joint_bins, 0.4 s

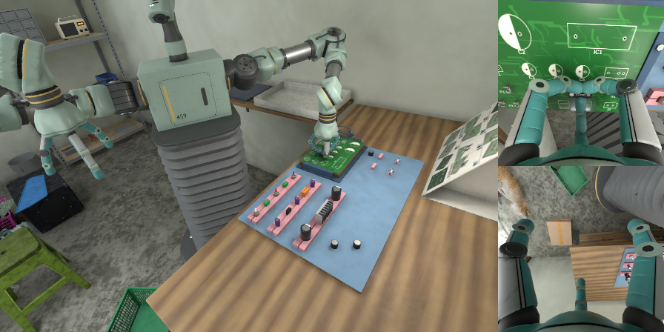R joints 111 58 -75 122 -119 144 103, 354 -282 318, 0 0 -100, 0 100 0, 142, tips 0 -82 147, 71 41 147, -71 41 147. L joints 46 101 -72 135 -126 80 -10, 235 454 44, 0 2 -100, 91 -42 -1, 9, tips 0 9 132, 6 -1 132, -18 -11 132. Torso joints 335. Base. Camera 955 -1 624, -79 16 -59, 28 95 -12

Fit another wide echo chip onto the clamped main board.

128 128 128 128 128 128 128 255 128 128 128 128 128 128 128 128 128 128 128 128 128 128 128 128 21 128 134 131 136 126 133 119 122 133 128 128 128 128
